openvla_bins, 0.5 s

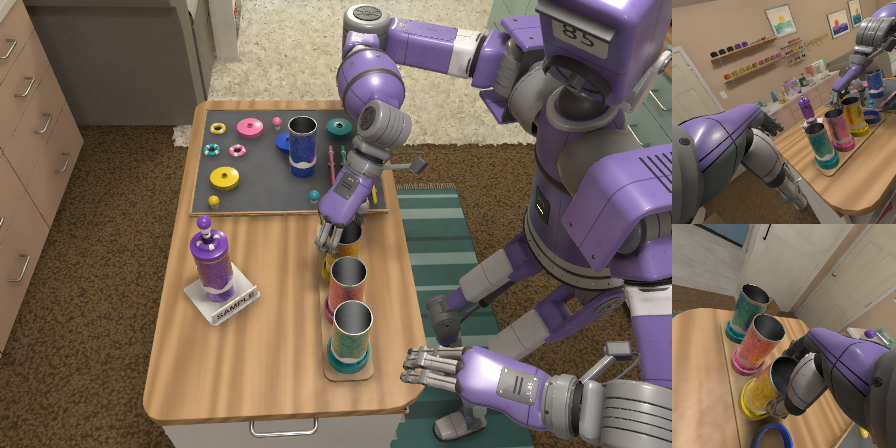R 14 28 926, -5 64 77, -66 56 -51, 56, tips 15 9 124, 24 79 126, 6 80 125, -10 43 56. L 152 201 660, -33 34 88, 87 47 14, 96, tips 15 12 123, 21 -106 124, 4 -106 125, -13 -107 122. Base. Camera 849, 5 -64 -76

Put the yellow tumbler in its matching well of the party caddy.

128 128 128 128 128 128 182 129 117 128 128 137 128 128 137 128 128 127 129 128 128 128 128 128 128 255 128 128 128 128 128 128 128 128 128 128 128 128 128 128 128
